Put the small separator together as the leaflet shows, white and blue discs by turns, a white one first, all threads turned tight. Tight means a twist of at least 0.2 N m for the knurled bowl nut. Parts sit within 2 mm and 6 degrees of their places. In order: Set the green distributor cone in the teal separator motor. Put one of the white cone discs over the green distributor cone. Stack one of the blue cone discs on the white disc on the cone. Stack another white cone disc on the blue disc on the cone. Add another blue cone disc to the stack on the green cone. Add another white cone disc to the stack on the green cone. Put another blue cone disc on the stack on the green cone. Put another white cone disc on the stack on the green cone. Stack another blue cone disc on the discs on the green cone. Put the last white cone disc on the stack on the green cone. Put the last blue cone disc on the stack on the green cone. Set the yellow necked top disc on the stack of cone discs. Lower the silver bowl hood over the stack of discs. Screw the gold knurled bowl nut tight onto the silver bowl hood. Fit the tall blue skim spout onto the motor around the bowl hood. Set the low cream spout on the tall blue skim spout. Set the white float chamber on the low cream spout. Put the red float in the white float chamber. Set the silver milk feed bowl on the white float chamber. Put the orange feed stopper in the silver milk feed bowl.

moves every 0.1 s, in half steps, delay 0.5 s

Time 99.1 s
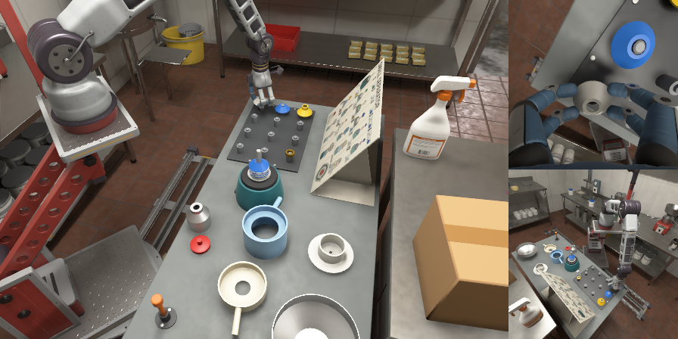C545 R502696542500600500538500407038t519472630i518526630m482527630r482472630e458556511

R499458393
R498458391
R498458391
R498458391
R498460391
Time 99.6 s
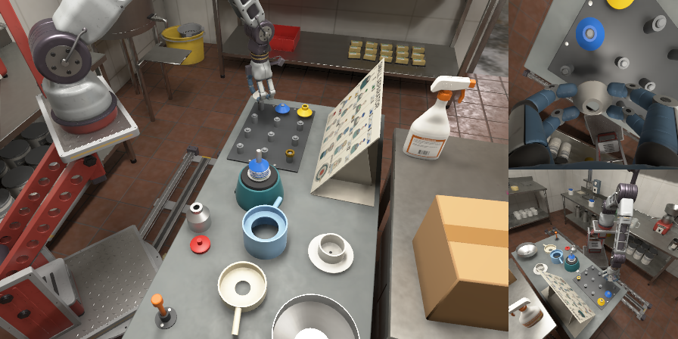C545 R502679522500600500538500408038t519472630i518526630m482527630r482472630e456538497

R498460391
R496458392
R498458391
R498458391
R498460391
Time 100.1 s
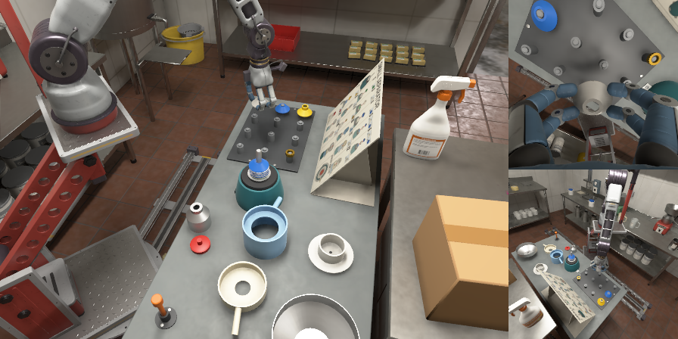C545 R501668493500600500538500407038t519472630i518526630m482527630r482472630e453526478

R498458391
R499460393
R497468394
R498486396
R499510410
